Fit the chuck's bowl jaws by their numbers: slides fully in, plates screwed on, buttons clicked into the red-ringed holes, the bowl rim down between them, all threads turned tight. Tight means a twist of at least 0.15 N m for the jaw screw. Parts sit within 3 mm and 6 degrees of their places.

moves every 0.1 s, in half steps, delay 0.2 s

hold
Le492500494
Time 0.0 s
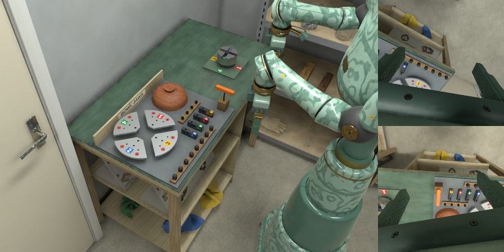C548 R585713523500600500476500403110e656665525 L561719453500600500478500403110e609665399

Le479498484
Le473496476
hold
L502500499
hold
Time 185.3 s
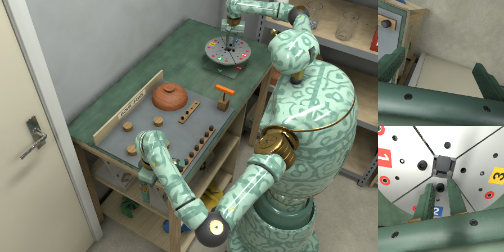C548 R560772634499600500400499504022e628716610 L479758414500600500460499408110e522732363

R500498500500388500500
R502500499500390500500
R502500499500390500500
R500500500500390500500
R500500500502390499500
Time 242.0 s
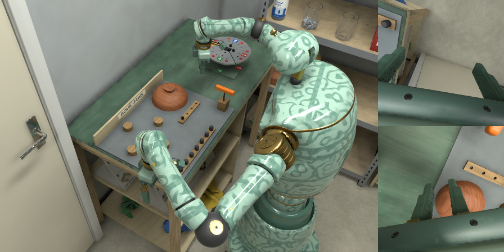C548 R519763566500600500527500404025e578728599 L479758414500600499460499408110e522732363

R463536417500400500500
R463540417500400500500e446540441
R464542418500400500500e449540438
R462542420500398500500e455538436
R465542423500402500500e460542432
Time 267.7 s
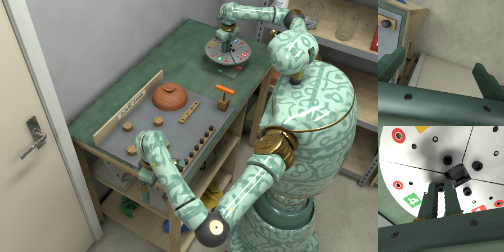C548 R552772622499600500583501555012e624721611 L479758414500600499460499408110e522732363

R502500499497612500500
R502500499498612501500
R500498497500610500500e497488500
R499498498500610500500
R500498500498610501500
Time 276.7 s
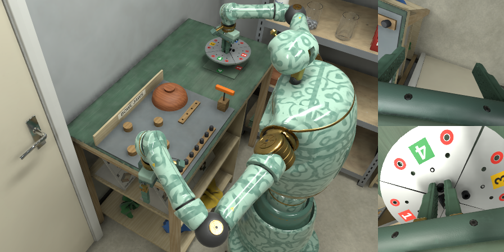C548 R552773621499600500428500569012e624714611 L479758414500600499460499408110e522732363

hold
R500500500
R500498500
R502488499500498500500e498490501
R502476493500492500500
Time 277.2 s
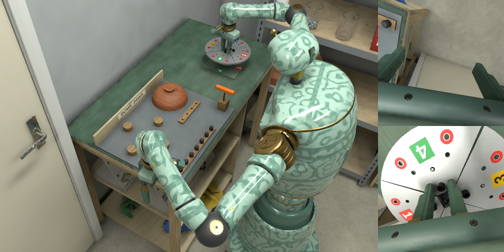C548 R552773621499600500428500569022e624714611 L479759414500600500460499408110e522732363

R497470471500464500500
R497470449500434500500
R494472430500410500500
R493474423500400500517
R494478420502396499500
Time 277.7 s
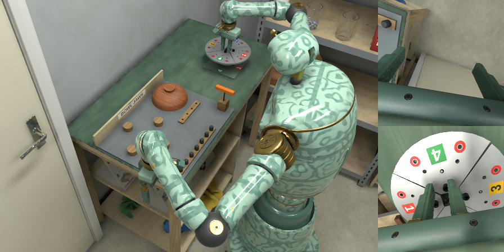C548 R552767616499600500413499549022e624712610 L479758414500600499460499408110e522732363

R494480420499396498518
R494482420499396498500
R494484417499396498517e476488496
R494490417499396498500e470486499
R494494417499396498517
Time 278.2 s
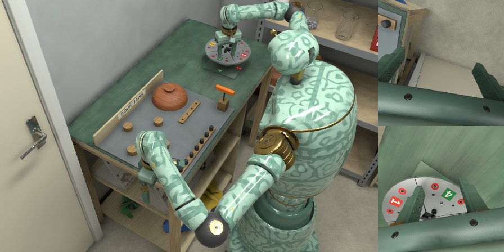C548 R550762596499600500408499460056e621711610 L479758414500600499460499408110e522732363

R494496417499396498500
R494496417500396500517
R493496415500396500500
R493494415499396498500
R494494417499398498500
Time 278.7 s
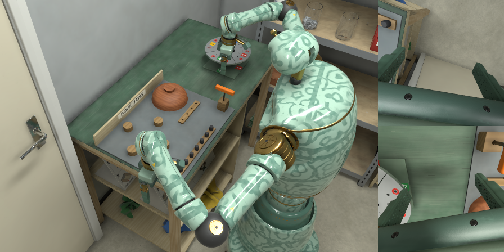C548 R549760574500600501478501402107e611709609 L479759414500600499460499408110e522732363

R492494418499398498500
R493492423499404498500
R495492431499414498500
R498496450498438501500
R499498470498462501500
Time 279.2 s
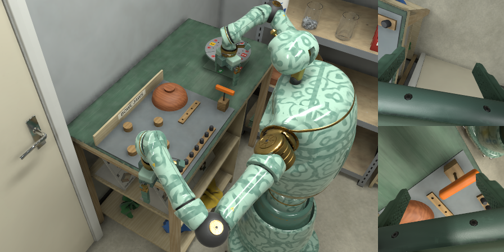C548 R547758553500600501564500424107e595708606 L479758414500600499460499408110e522732363

R499498486498482501500
hold
R502498499500500500500
hold
R501500502
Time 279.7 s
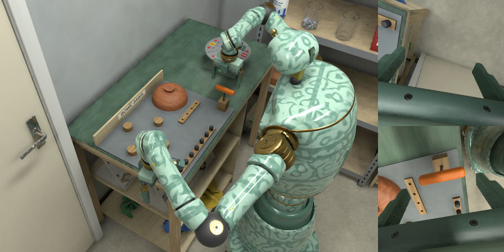C548 R546758545500600500586500449107e589709603 L479759414500600500460499408110e522732363

R500510500
R502522499
R503538500499500498500
R503548500
R503548500
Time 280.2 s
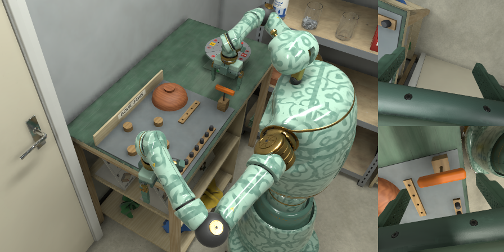C548 R546761545500600500586500449107e588710603 L479759414500600500460499408110e522732363

R503542500
R502534499
R500526500
R500516500
hold
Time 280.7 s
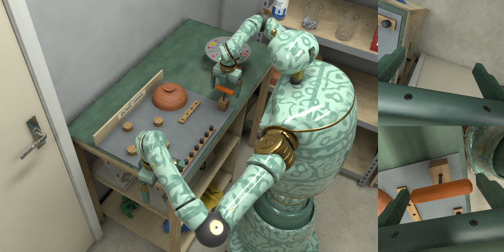C548 R547772545501600500586499448107e588718604 L479758414500600500460499408110e522732363

hold
R502498499500500500460
R502498499500500500460
R503498500500500500460
R501498502500500500490
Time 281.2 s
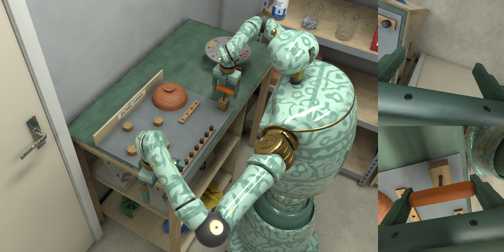C548 R547773545501600500586499448089e588719604 L479758414500600500460499408110e522732363

R500498500500500500490
R500500500500500500490
hold
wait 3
R502488499
R502474499
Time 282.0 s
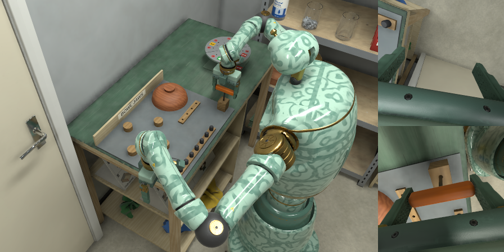C548 R546773545501600500586499448089e588719604 L479758414500600500460499408110e522732363

R502456499501500502500
R501444502501498502500
R502428509500492500500
R505420525500482500500
R513430557502460499500
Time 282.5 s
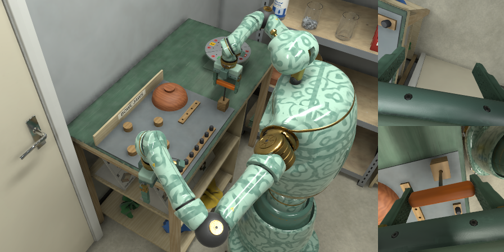C548 R547764545500600500586500450089e589714604 L479759414500600500460499408110e522732363

R519446583500438500500
R522458596499426498500
R523464600502422499500
R523470603502422499500
R522476606502422499500
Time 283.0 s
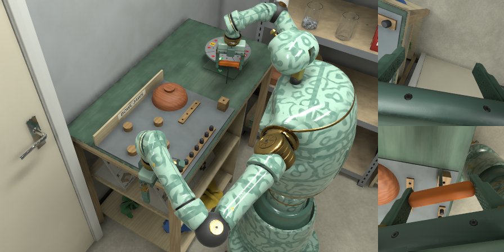C548 R551748566500600499600500501089e606711609 L479758414500600500460500408110e522732363

R524484607500422500500e566514508
R525492609501424502500e562510503
R525496609501424502500e555508501
R526498608503424500500e544512500
R524498607503422500500e533510499
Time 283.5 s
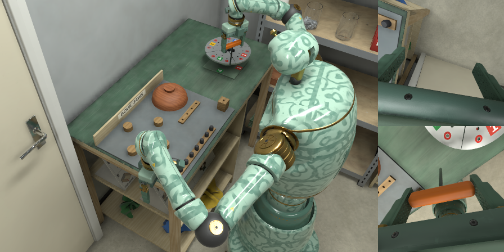C548 R556744593499600499576501565089e622714611 L479758414500600500460500408110e522732363

R522496606502424499500e524508498
R523494600502430499500e517502499
R523496587503438500500e510500500
R515498563503454500500
R507498541500472500500
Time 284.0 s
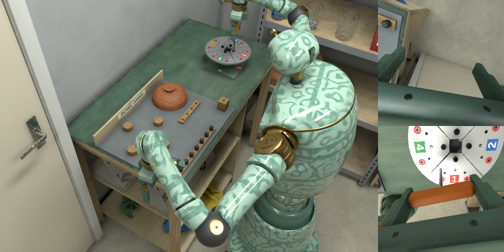C548 R562743617500600499527501596089e627716611 L479758414500600500460499408110e522732363

R504500520500488500500
hold
hold
hold
R502498499
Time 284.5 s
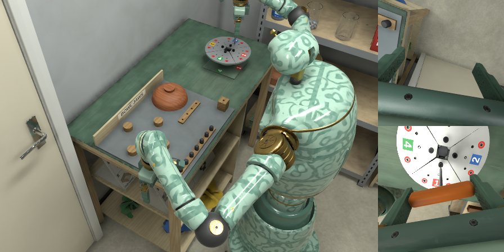C548 R563743625499600500510501600089e628716611 L479758414500600500460499408110e522732363

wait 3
R499510498502506499500
R499522498503512500500
R500528500501512502500
R500526500
R500518500500502500500
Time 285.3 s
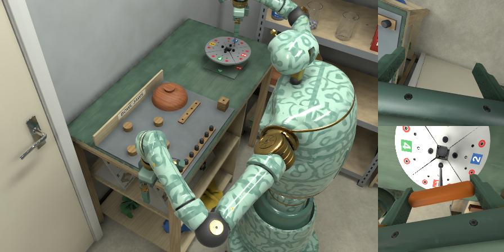C548 R563745624500600500514500599089e628717611 L479758414500600500460499408110e522732363

R502510499500502500500
R502506499500508500500
R502504499500516500500
R502504499500520500500
R502502499500520500500
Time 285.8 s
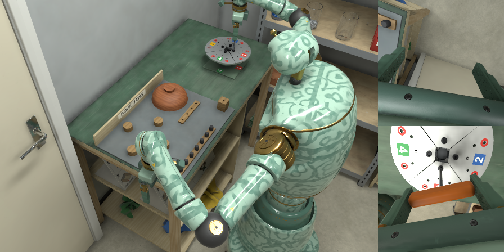C548 R563749624499600501520500598089e630719610 L479758414500600500460499408110e522732363

R502500499500518500500
R502498499500516500500
R500498500499512498500
hold
hold
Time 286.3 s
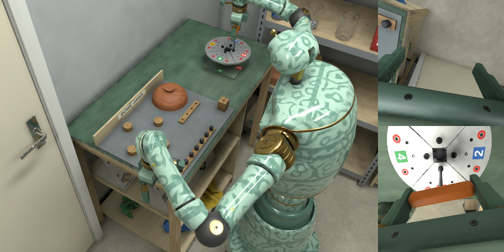C548 R563750624499600501535499594089e630719610 L479758414500600500460499408110e522732363

hold
hold
R502500499500522500500
R502500499500548500500
R502500499500574500500
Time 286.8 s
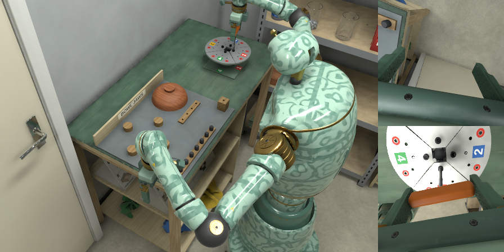C548 R563750624500600501537500593089e630719610 L479758414500600500460499408110e522732363

R502500499498592501500
R502500499500604500500
R502498499500606500500
R502498499500606500500
R502498499498604501500
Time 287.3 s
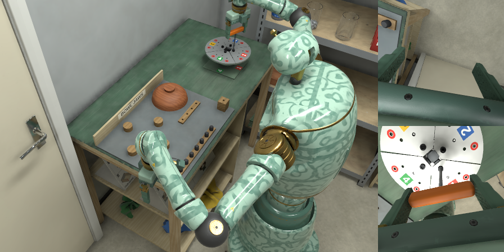C548 R563750624500600501592500540089e630717610 L479758414500600500460499408110e522732363

R502498499498604501500
R502498499500606500500
R499498498500606500500
R499498498500606500500
R500498500500606500500
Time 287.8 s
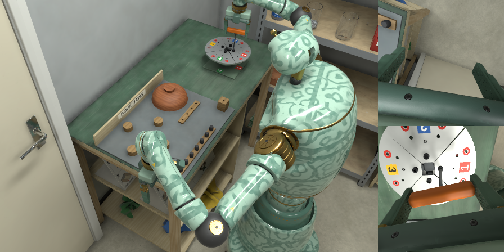C548 R563750624500600500586500449089e630716610 L479758414500600500460499408110e522732363

R500498500500602500500
R502498499501586502500
R502498499501566502500e507492499
R500498500500550503500
R500498500500542500500
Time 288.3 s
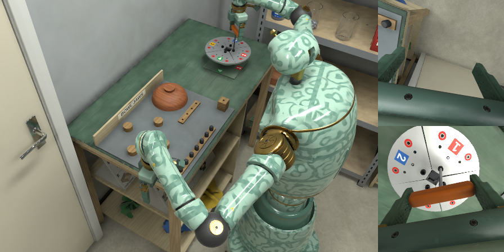C548 R563750624500600499524499403089e630715610 L479758414500600500460499408110e522732363

R500498500500540500500
R500498500500538500500
R500498500501538502500
R500498500501538502500
R500498500500538500500
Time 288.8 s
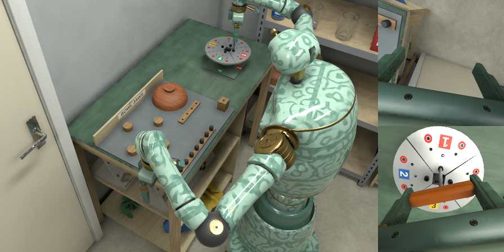C548 R563750624500600499484499401089e631714610 L479759414500600500460499408110e522731363

R500498500500538500500
R500498500501538502500
R502498499501538502500
R500498500501538502500
R500498500500540500500
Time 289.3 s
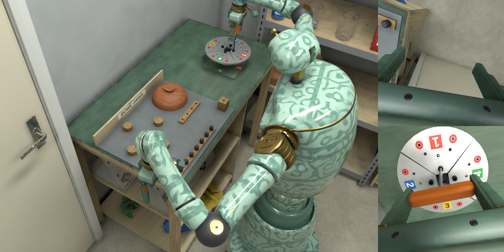C548 R563750624499600499448499415089e631714610 L479758414500600500460499408110e522731363

R500498500500540500500
R500498500501538502500
R500498500501538502500
R501498502501538502500
R501498502500538500500
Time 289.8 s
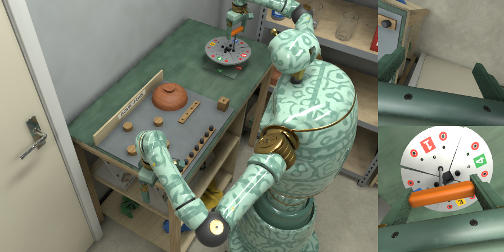C548 R563750624499600499424499435089e631714610 L479758414500600500460499408110e522731363

R500498500500538500500
R500498500502530499500
R500498500503520500500
R502498499500492500500
hold
